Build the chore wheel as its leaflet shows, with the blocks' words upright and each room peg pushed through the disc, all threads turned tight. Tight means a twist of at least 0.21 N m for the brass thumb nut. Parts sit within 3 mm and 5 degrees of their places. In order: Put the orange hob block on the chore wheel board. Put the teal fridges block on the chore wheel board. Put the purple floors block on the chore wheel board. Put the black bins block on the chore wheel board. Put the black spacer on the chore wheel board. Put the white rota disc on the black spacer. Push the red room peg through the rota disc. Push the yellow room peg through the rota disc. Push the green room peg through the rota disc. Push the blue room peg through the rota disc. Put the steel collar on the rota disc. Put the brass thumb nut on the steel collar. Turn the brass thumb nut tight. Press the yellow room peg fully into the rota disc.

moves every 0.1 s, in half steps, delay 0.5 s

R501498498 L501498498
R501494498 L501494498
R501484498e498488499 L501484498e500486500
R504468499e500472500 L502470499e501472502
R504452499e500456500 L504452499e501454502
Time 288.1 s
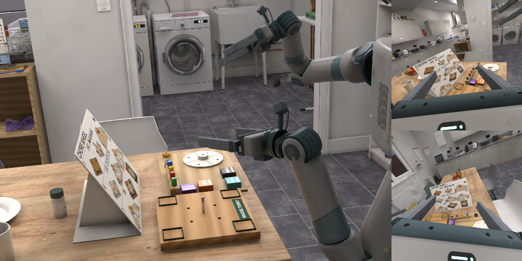C519 R518580667411535471487543590128e605613743 L510610563433514573575511566128e589676499

R504436499e496442499 L504438499e494442500
R503430497e491438498 L503430497e489436499
R501432498e493438498 L501432498e491438498
R501436498e495442497 L501436498e496440499
R501436498e496442499 L501438498e498440501
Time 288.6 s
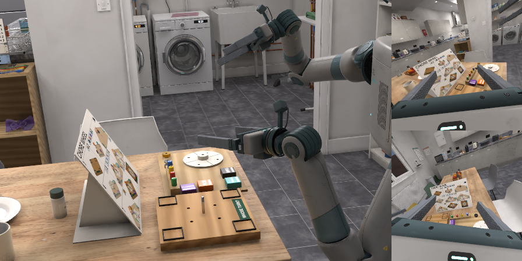C519 R518578667411535471487543590128e604611743 L510608563433514573575511566128e588675499

R503438497e498442499 L501438498e500440500
R503436497e498442499 L501438498e498440501
R503440497e499444498 L501440498e501442502
R501442498e499444498 L504442499e502444501
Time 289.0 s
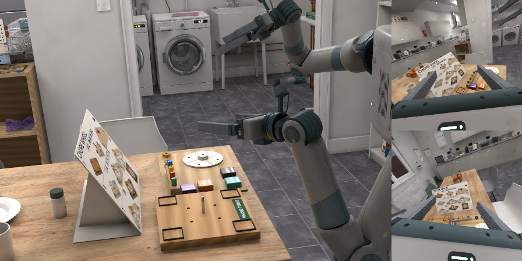C519 R518568667411535471488543590128e604602743 L510598563433514573575511566128e587665499

R501442498e499446498 L504442499e502444501
R503442497e499446498 L504442499e502444501
R504446499e504448499 L501446498e507446502
R504458499e506458500 L501458498e513456502
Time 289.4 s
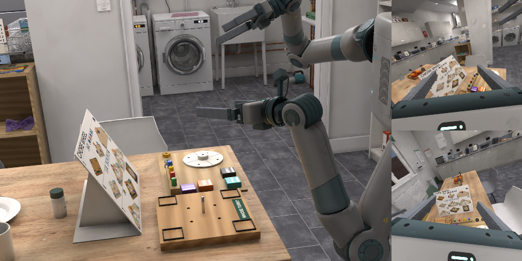C519 R518559667411535471487543590128e603593743 L510589563433514573575511566128e587656498

Re506474498
R501486498
R501494498
hold
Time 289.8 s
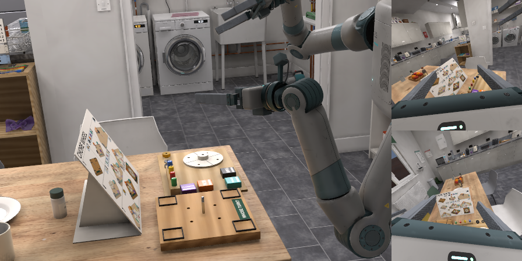C519 R518550667411535471487543590128e604584743 L510580563433514573575511566128e587647499

hold
hold
hold
B504498500
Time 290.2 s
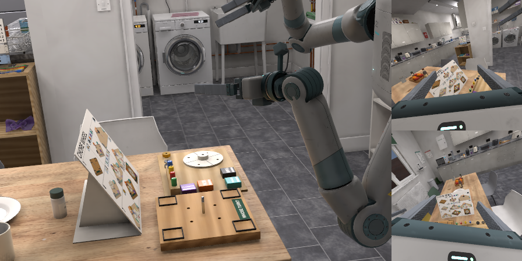C519 R518545667411535471487543590128e605578743 L510575563433514573575511566128e589642499

B514493500
B528486500
B537481500
B538481501
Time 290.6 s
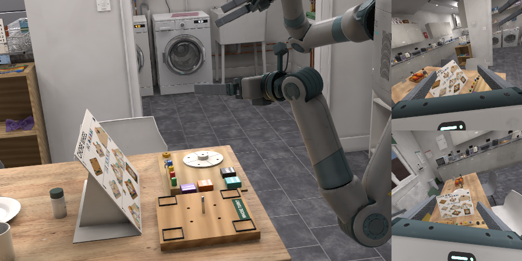C519 R518545667411535471487543590128e605578743 L510575563433514573575511566128e589641499

B530485501
B516492500
hold
hold
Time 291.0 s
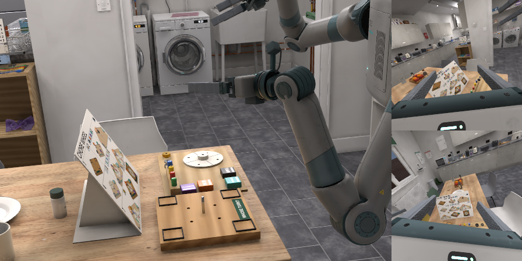C519 R512544670411534471487542590128e599578746 L504574566433514573574511566128e584641502

hold
hold
hold
hold
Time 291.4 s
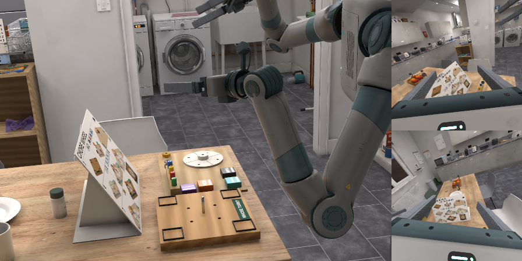C519 R499546678411535471488543589128e587578753 L491576574433515573575510566128e571641509

hold
hold
hold
hold
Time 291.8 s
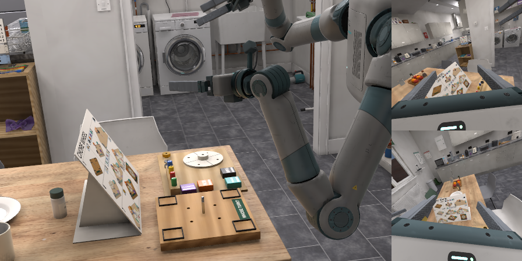C519 R501545676411535471487543590128e587578753 L493575572433514573575511566128e572641508

hold
hold
hold
L503482489
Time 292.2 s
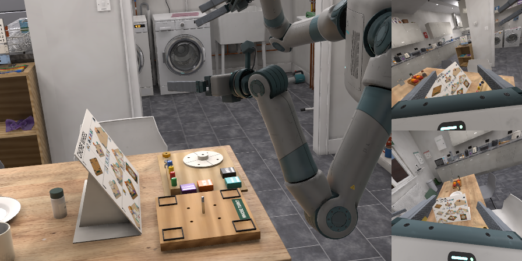C519 R501545677411535471487543590128e587578753 L493575572433514573575511566128e572641509

L502462477
L501434460
L499410446
L498396436
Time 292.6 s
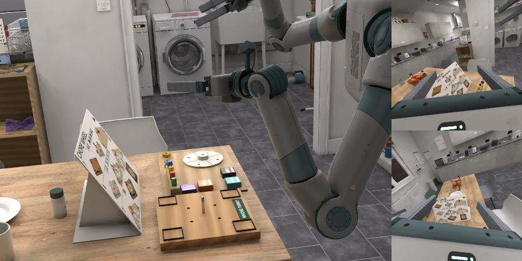C519 R501545677411535471487543590128e587578753 L492575572433514573575511566128e572641508

L500390434
L501396437e428416446
L502408448
L501430460
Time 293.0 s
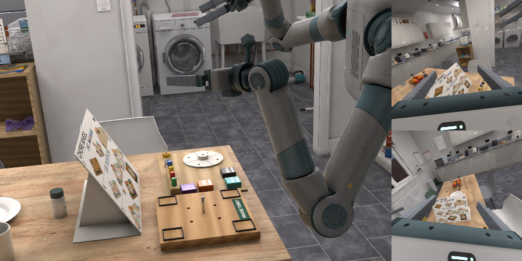C519 R501545677411535471487543590128e587578753 L492569569433514573574511566128e568639506

L500450471
L501470481
hold
L503492495
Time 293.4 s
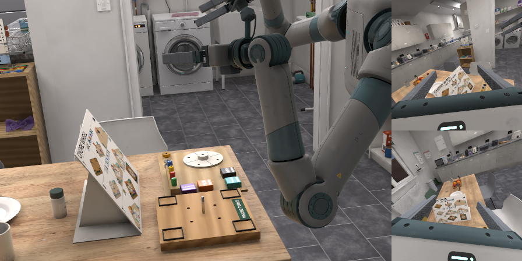C519 R501545677411535471487543590128e587578753 L492553559433515573575511566128e556626496

hold
hold
hold
hold
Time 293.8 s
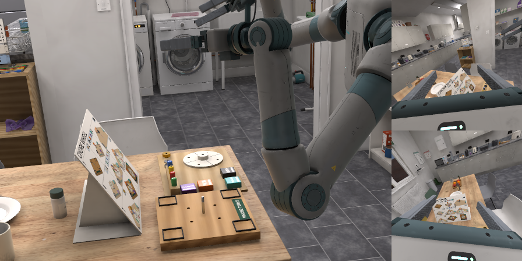C519 R501545677411535471487543590128e587578753 L492546555433515573575511566128e550618491

L503498497
L505496496
hold
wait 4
R502502491500496500500
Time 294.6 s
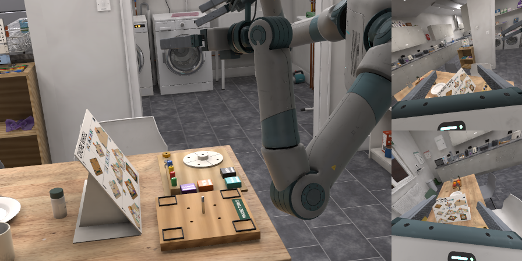C519 R501545677411535471487543590128e587578753 L492545555433514573575511566128e550617491

R503508480502492499500
R504516463503484497500e493506496
R507526446505476496500e492504494
R510534426505468495500e490506495
R516540410505460494500e487510491
R522546396505454495500e485512490
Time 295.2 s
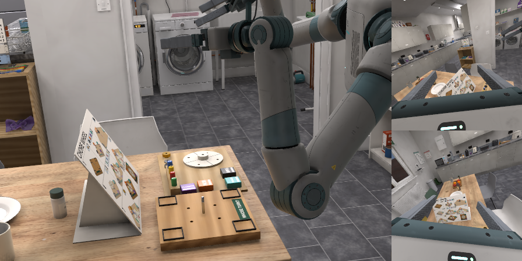C519 R501545676411535470487543589128e587578753 L492545554433514573574511566128e550617491

R531550383501446496500e486514487
R540550372498440494500e482516487
R551548365493436496500e481518485
R560544360487434498500e481520485
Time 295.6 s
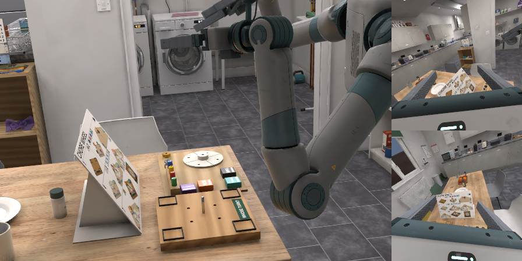C519 R501549668416538460476541588128e586579753 L492545554433514573574511566128e550617491

R568536360481434499500e481524485
R573528363473436499500e480522483
R573516369467440501500e478524481
R567506377459446501500e474524476
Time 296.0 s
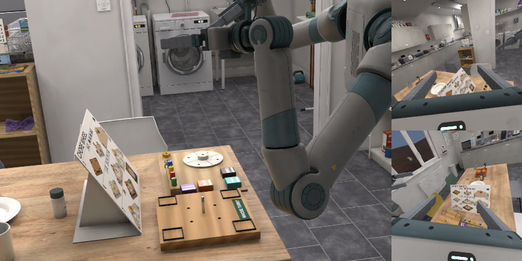C519 R506557650432541439454541579128e584581751 L492545554433514573574511566128e550617490

R555498388452456499500e474526474
R536494402449466498500e474530476
R516496416446480495500e476530474
R490504430448494492500e475530472
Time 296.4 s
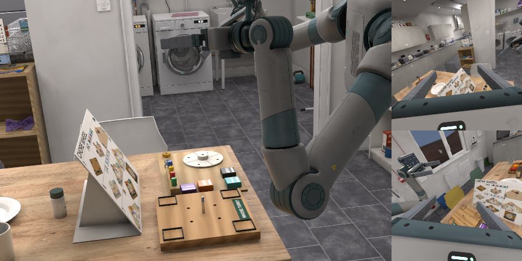C519 R516564628458534416430548553128e581584749 L492545554433514573574511566128e550617491

R467516443453510489500e475530472
R445532453461522486500e475528470
R429548462469534486500e473526470
R419562471479542485500e470522469
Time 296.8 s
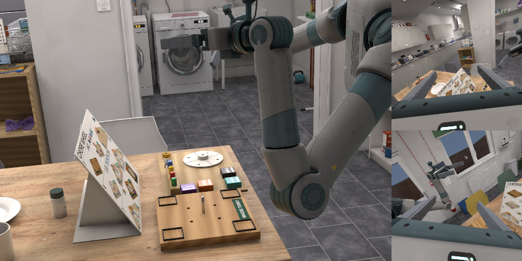C519 R524564611481511402421557522128e577587745 L492545554433514573574511566128e550617490

R417576478489546484500e468520468
R418586484499550484500e466514468
R424594490508550485500e463512467
R432602497516550485500e461508465
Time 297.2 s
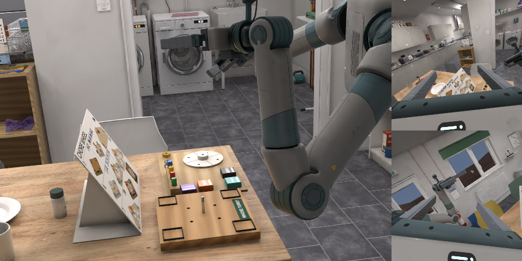C519 R519566602478487403425566509128e574592741 L492545554433514573574511566128e550617490

R442610502525548485500e461506465
R452616507530546483500e458504464
R465620514537544483500e460502464
R477626521543540483500e460500464
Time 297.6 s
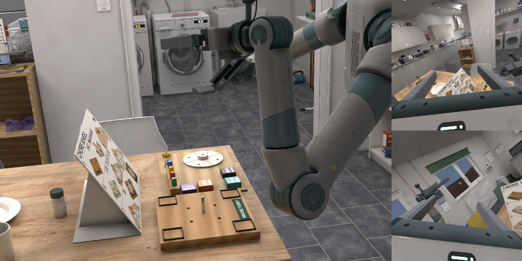C519 R506577598454483413434573520128e569596736 L492545554433514573574511566128e550617490

R487626527549536482500e461498465
R499628534551532483500e463498467
R509624539555528482500e463498467 L502498501
R519620544556524484500e468498468
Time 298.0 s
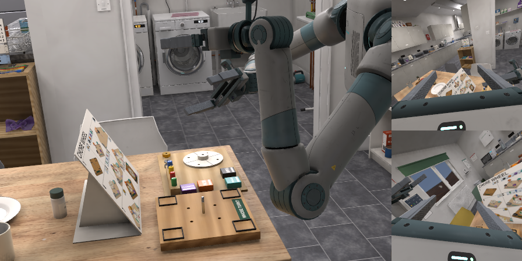C519 R496594598433497426449574544128e563597731 L492545554433514573574511566128e550617490

R526612549558520483500
R529604552556516484500
R534592553554512485500
R534582555552510485500
